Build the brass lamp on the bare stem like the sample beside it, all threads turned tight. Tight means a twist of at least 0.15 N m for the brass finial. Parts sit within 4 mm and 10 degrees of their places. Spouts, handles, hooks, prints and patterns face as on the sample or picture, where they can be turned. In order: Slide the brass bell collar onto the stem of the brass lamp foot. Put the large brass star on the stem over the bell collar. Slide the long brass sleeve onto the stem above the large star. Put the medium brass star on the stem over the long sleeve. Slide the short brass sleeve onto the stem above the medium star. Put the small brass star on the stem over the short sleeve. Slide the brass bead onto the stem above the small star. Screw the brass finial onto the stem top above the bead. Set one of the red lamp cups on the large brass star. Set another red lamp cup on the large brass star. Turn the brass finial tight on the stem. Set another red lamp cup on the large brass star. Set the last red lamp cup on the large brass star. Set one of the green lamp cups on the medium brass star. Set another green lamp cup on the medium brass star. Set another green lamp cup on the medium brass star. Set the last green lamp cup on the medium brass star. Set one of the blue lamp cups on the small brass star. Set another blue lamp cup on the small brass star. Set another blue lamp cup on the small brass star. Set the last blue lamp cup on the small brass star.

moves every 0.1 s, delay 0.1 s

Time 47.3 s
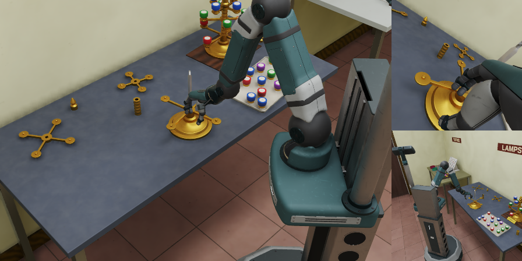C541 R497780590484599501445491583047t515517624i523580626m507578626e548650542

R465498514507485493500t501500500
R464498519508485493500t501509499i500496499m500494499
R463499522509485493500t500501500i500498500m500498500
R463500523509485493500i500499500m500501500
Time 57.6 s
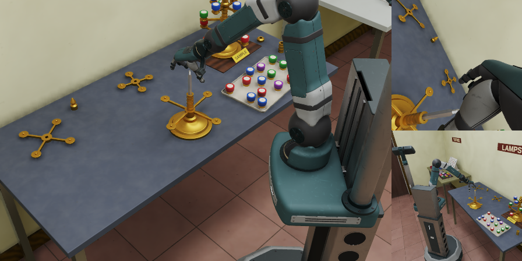C541 R493745604506596528414491551071t515488623i516606624m506543575e561641526

B517500509
B531500512
B543500511
B553500516
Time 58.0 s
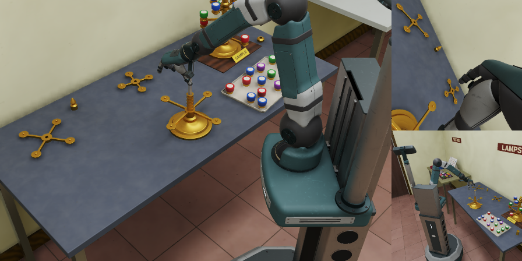C541 R475745598504596528412491546072t515488623i516606624m506544574e548641525

B560500521
R499500499 B563500524
B563499525
R500500500 B558499525
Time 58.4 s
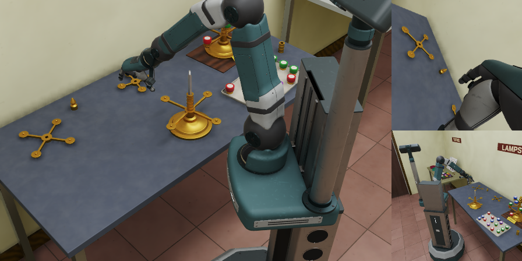C541 R442745587502596529408491538072t515488623i516606624m506544574e521641520

B550499524
B540499521
B528498515
B514498508
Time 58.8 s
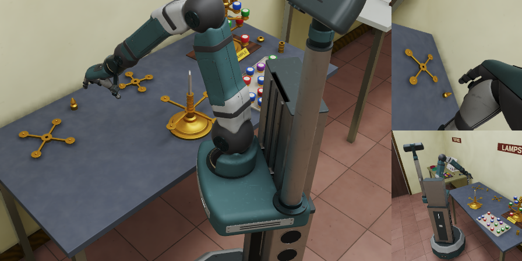C541 R420745579501596529406491533072t515488623i516606624m506544574e503641516

hold
R502499500
hold
hold
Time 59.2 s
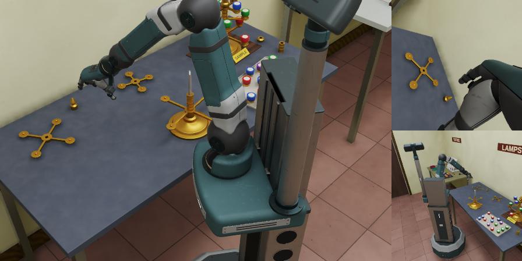C541 R419745578500596529406491532072t515488623i516606624m506544574e502641516

hold
hold
hold
B500500500
R495505502498502501500t500511501i499482502
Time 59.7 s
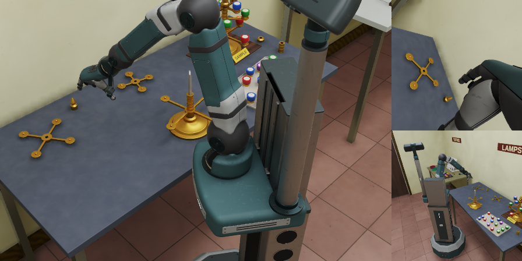C541 R419745578500596529406491532072t515488623i516606624m506544574e502641516

R485513505495505503500
R475521509492508505500t500514501i500485501
R468527512490511507500t500512500i500490500
R465530513489513508500t500512500i500496500
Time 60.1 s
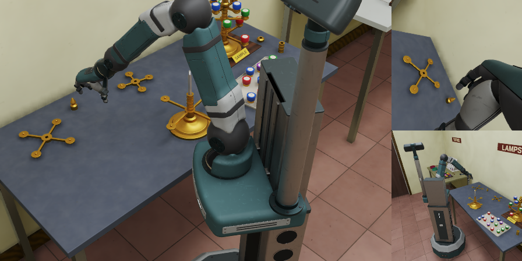C541 R413750580499597522409490539052t515499624i515589626m506544574e495643520

R464531512489513509500t500505500i500496500
R463531512489513509500t500505500i500497500
R464531512489513508500t500501500i500499500
R464531512489512508500t500508500i500493500m500500498
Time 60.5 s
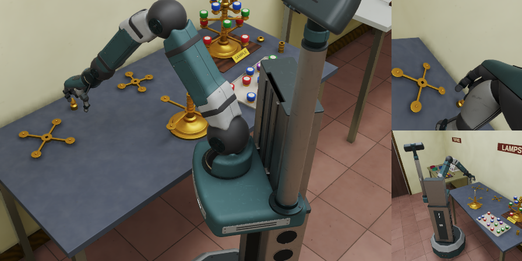C541 R396764585489599505421488560039t515509624i515583626m506544574e477657532

R464532512489513508500t500502500i500497500m501500500
R464532512489513508500t500509499i501490499m500500498
R465532512489513508500t500499500i500502500m500500501
R465533512489513508500
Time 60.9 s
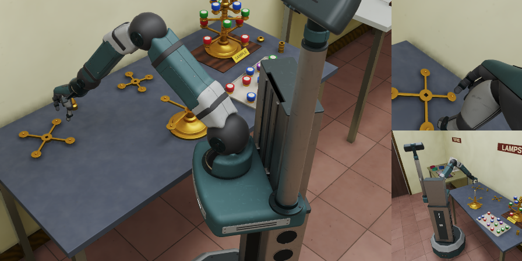C541 R380778590478597492435491575029t515516624i515576625m506544573e465671539

R465536512490513508500
R470537509492510507500
R479534505494507505500i500501500
R488524502
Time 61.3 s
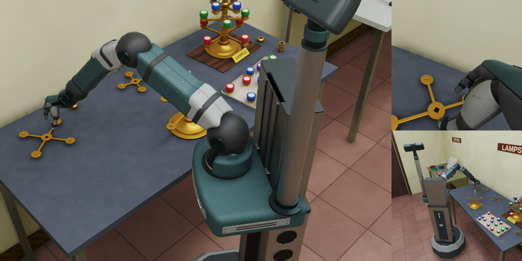C541 R367793594467593483448497585034t515513624i515580626m506544574e456689544

R496511501
hold
hold
hold
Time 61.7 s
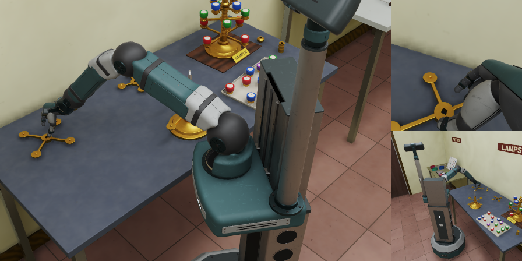C541 R365797594465592482450498586034t515513625i515581626m506544574e455692544

R499510500
R498520499
R497522498
R497517499t500506500i500494500
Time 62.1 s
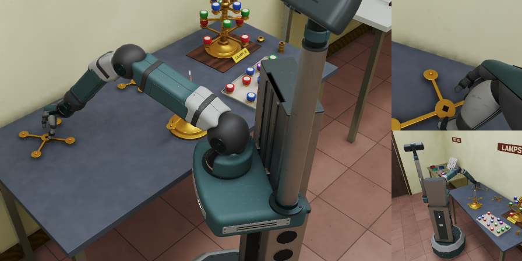C541 R364803594465592482450498586034t515513625i515581626m506544574e453696545

R499511499500500500500t500512500i500488500
Rt500512500i500488500
R500502500t500504499i500495499
Rt501515497i502484496m500500498
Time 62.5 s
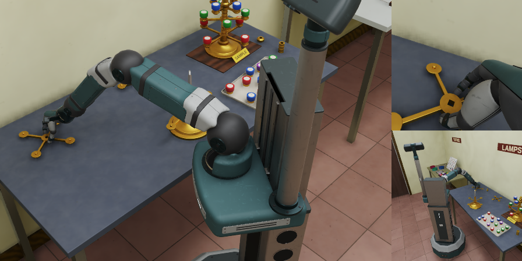C541 R363806594465592482450498586021t515522625i515572626m506544574e452699545

Rt502528491i504472490m500500497
Rt504538486i506463485
Rt504539485i506464484m500500497
Rt504539484i507463483m500500497
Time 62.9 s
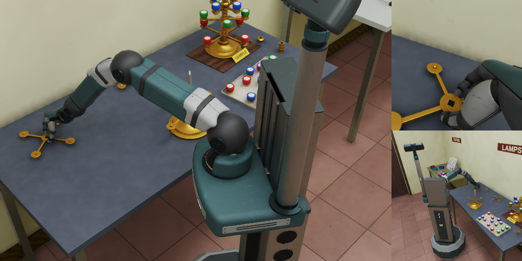C541 R363807594465592482450498586018t516523624i515569625m506544571e452699545

R500498500t503536487i506466486m500500497
R500487500t502533488i505468488m500500497
R499473499t502530490i505471490m500500497
R497458497500499500500t501526492i503475492m500500497
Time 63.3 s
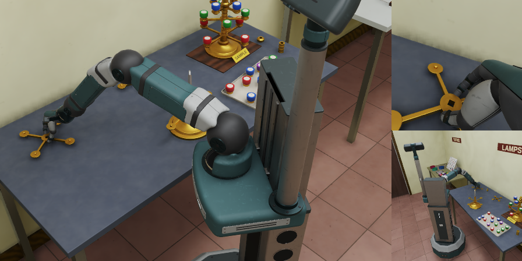C541 R363804594465592482449498586018t515523624i518569625m506544568e453695545

R495450493t504524493i499476492m500500497
R492447491500498500500t505523494i502477493m500500497
R491447489500498500500t505521495i503479494m500501498
R490447488500497500500t503519495i503481495m500501498
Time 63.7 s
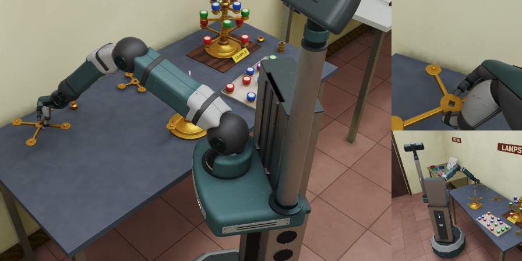C541 R361783591466592481448498585019t515523624i515570625m506544564e457682540

R490448488i503482495
R490448488500498500500
R490448487500497500500t502522494i503479494
R490448487t503524493i503476492
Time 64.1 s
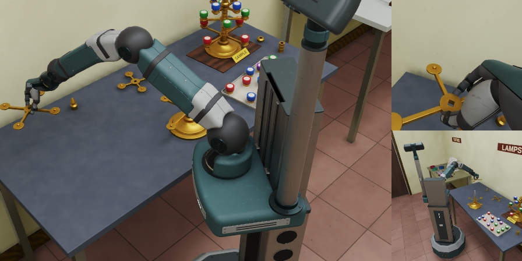C541 R357761586466592480445498583020t516523624i516570625m506545563e461672535

R490448488500498500500t503526493i503475492
R490448488500498500500
R490450488500497500500
R492457489t502524493i504476493
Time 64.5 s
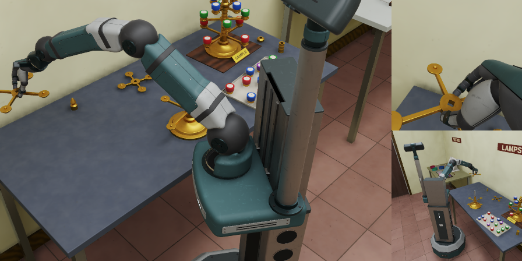C541 R353740581467592479442498581019t516523624i515570625m506545563e464666531

R494467492
R496482495500499500500t502522493i503478493
R498493498
Rt502521494i503479494
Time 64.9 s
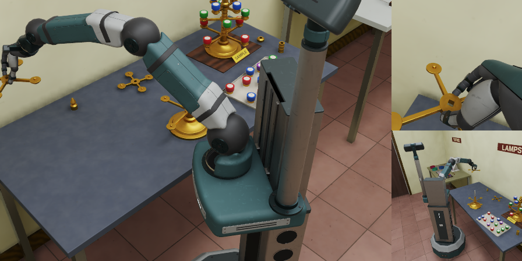C541 R350729578467592479440498580019t516523624i515570625m506545563e465665529

hold
Rt502523494i504478494
Ri503477493 B495500503
Rt502524493i502476492 B486500509
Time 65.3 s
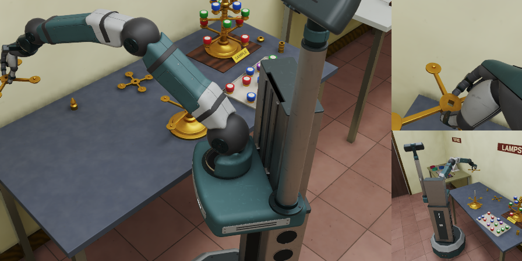C541 R350729578467592479440498580019t516523624i516570626m506545563e465665529

B476500516
Ri502477492 B467499522
R501498499 B458499528
Rt502523494i504478494 B450499532
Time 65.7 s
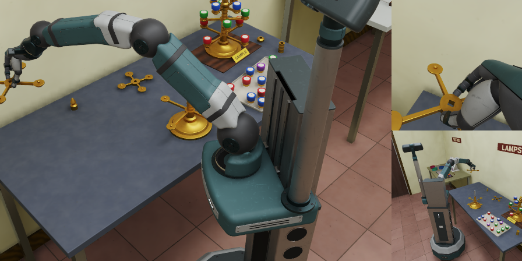C541 R356729571469592477437498577019t516523624i514570625m506545563e473665528

B443498536
R501498500 B438498542
B434497544
B431497545
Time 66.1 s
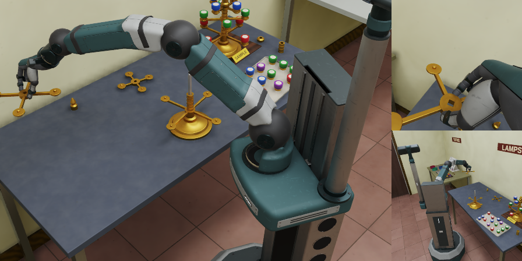C541 R372729556471592474429498570019t516523624i516570626m506545563e493665526

Rt502521494i502479493 B430497547
Rt502520495i502480494 B430497546
R500499499 B432497545
B435497543
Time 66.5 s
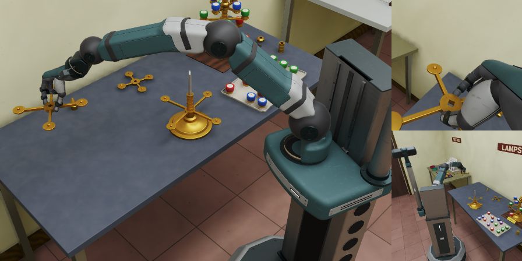C541 R399729538475592470419498558020t516523624i514570625m506545563e526665527

B440498540
B446498535
B453498531
R500499500 B461499526
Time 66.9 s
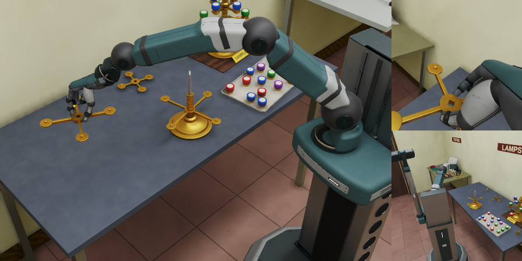C541 R420728528479592467412498548020t516522624i515570625m506545563e546665531

B470499519
R499500501 B479499513
R499500501 B489500507
R499500500 B494500500
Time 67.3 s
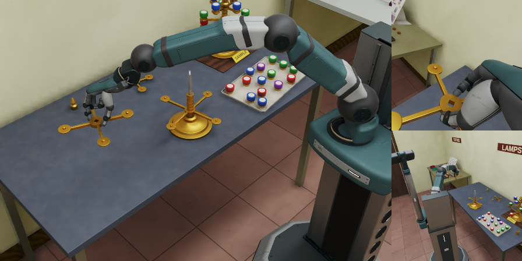C541 R430728524481592466410497544020t516522624i515570625m506545563e554665533

B489500495
B476500488
B463500479
R503496503 B452501471
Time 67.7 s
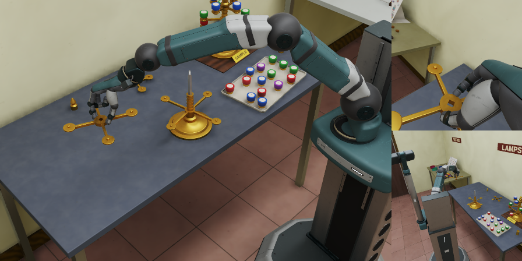C541 R435729532480592467411498546020t516522624i515570625m506545563e561665541

B444502466
R501499501 B439502464
B435502463
B434502462
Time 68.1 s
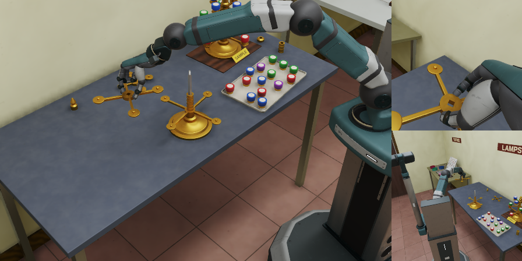C541 R455729565477592469416498554020t516522624i515570625m506545563e582665562

B435502462
B439502465
B445502468
B454502473
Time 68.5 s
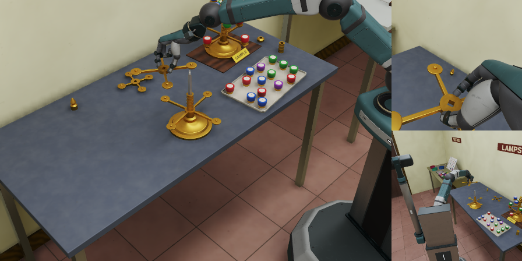C541 R481729599474592471422498563020t516522624i515570625m506545563e606665582

Rt500520494 B465501480
B477501488
R499500498 B489501495
Rt502523494i503478493
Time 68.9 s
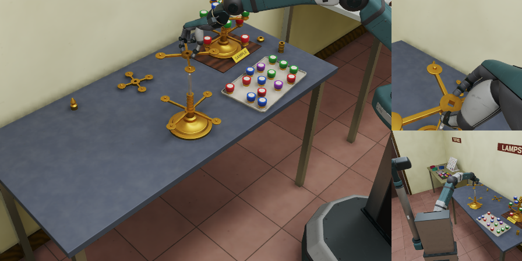C541 R495728615472592473426497567020t514523624i515570625m506545563e617665589

hold
R500499500t503524494i504477493
Rt503524493
hold
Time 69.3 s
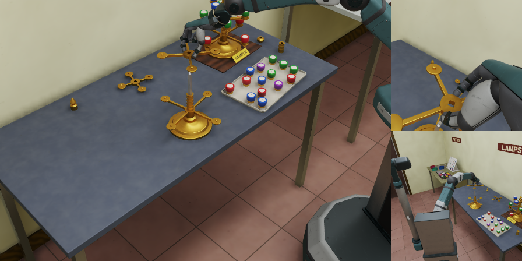C541 R495729614472592473426498567020t514523624i514570625m506545563e617665589

hold
R501511498 B500500500
R502522496
R502527495500499500500
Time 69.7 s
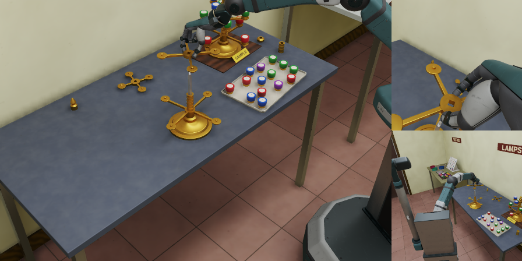C541 R495730614472592472425497567019t514523624i515570625m506545563e616665589

R501523496
R501514497
hold
hold
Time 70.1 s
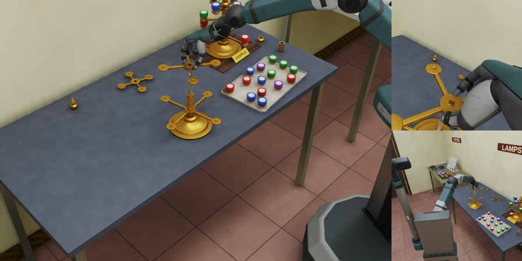C541 R495740612473592472425498566019t514523624i515570625m506545563e615667589

hold
hold
hold
R500498501
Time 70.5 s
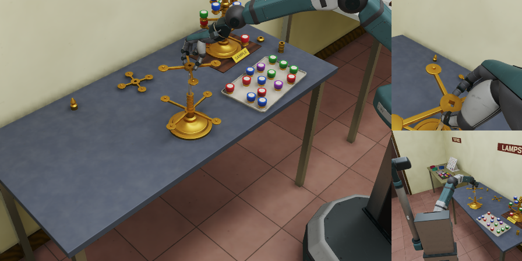C541 R495740612473592472425498566019t514523624i515570625m506545563e615667589

Rt504523494i503478493
hold
hold
R501504500499501501500
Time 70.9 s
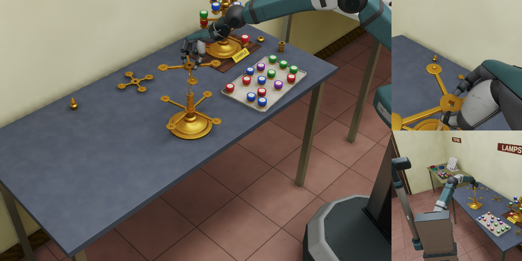C541 R495740612473592472425498566019t516523624i515570625m506545563e615667589

R501510501
R501513501499501501500
R500513500
R501514500
